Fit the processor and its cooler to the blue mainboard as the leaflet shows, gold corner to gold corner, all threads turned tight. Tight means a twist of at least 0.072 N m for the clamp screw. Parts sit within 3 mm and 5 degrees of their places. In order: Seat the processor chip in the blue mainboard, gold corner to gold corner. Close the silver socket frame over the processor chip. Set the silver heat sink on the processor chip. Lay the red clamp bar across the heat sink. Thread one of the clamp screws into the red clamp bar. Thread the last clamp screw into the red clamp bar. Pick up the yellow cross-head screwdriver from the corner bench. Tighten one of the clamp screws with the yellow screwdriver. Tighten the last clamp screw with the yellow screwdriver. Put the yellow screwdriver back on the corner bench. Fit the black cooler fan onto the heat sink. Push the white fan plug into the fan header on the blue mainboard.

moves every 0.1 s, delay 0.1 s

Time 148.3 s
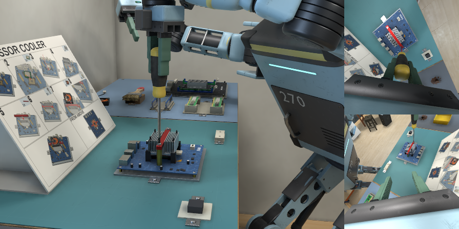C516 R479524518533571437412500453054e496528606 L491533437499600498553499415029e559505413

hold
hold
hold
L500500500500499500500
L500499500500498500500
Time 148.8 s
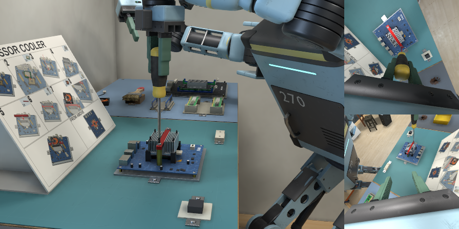C516 R479524518533571437412500453054e496528606 L491533437499600498556499417029e559505413

L500497500500497500500
L500493500500495500500
L500491502500488500500
L501491505500479500500
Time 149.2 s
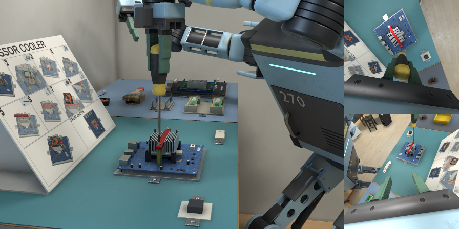C516 R479524518533571437412500453054e496528606 L491531437499600498562499421029e559504413

L501494508500466500500e500493507
L502497510500455500500e501493506
L502499511500450500500e500495506
L502500512500448500500e499496506
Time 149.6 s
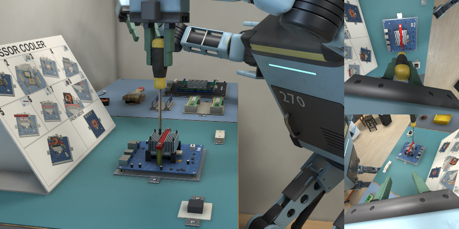C516 R479524518533571438412500453054e496528606 L491529441500600498594499465029e559502416

L502499512500448500500e500496505
L502499512500448500500e500495506
L502500511500447500500e501495505
L502500511500448500500e501496504
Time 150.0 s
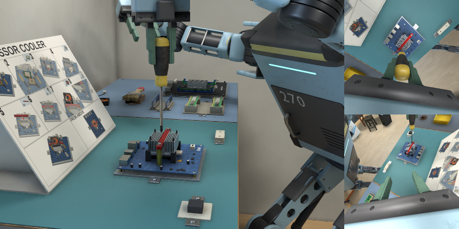C516 R479524518533571438412500453054e496528606 L492529446502600499592499540029e559500419

L502500512500448500500e502495504
L502500512500447500500
L502499512500447500500
L502499512500448501500e502494503
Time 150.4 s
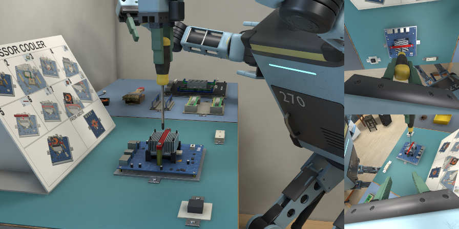C516 R479524518533571437412500453054e496528606 L493529451502600500537499593029e559498421

L502500511500448501500e504492502
L502500511500447500500e503491505
L502500511501447500500e503492504
L501499512500448501500e503492505
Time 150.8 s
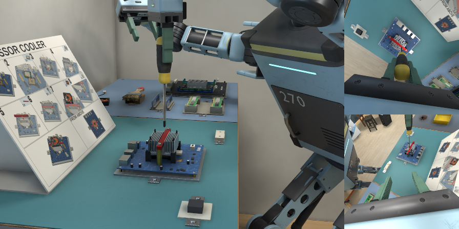C516 R479524518533571437412500453054e496528606 L494530456502600501462499592029e560495422

L501499511500448500500e503491507
L502500512500448500500e504490507
L502500511500449501500e504491505
L502499510500453501500e504491506
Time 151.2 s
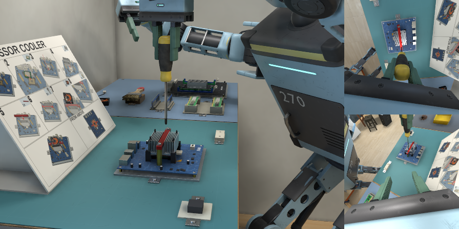C516 R479524518533571437412500453054e496528606 L494530461500600502408499539029e561491425

L501499507501465500500
L501500505501477500500
L500500502500488500500
hold
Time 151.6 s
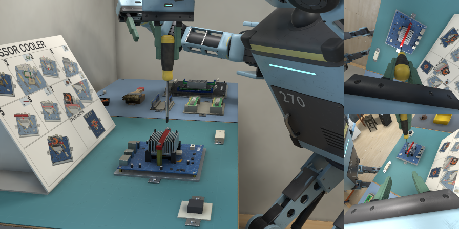C516 R479524518533571437412500453054e496528606 L495530464499600502400499494029e562488427

hold
hold
L500501500
L500502500
L501504500
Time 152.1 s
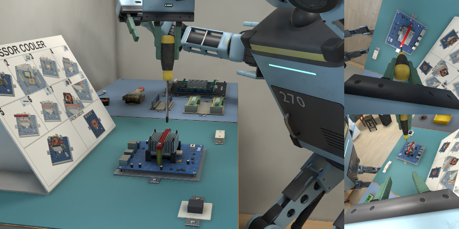C516 R479524518533571437412500453054e496528606 L495530464499600502400499493029e562488427

L501505500
L501505500
L500505500
L500504500
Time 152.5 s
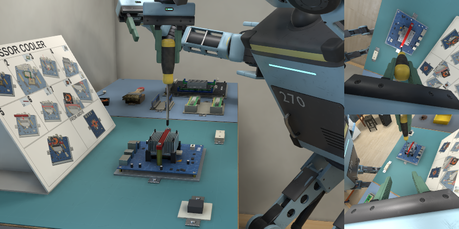C516 R479524518533571437412500453054e496528606 L495532464499600502400499493029e562489426

L500503500
L500502499
L500502499
L500502500
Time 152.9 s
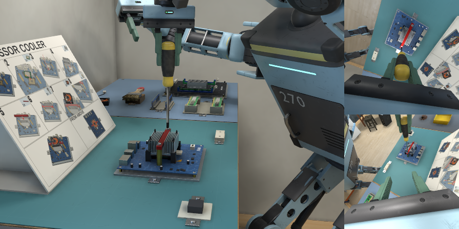C516 R479524518533571437412500453054e496528606 L495533464499600502400499493029e562489425

hold
L500503500
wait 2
L500503501500511500500
L500503501500524499500
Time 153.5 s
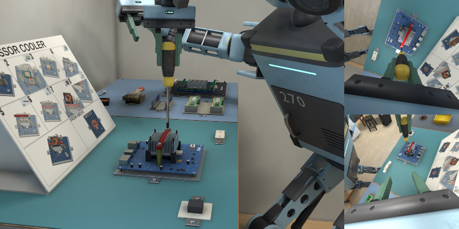C516 R479524518533571437412500453054e496528606 L495533464499600502400499494029e562489425

L500503500500536499500
L500503500501544499500
L501503500501547499500e496509496
L501502500500547500500
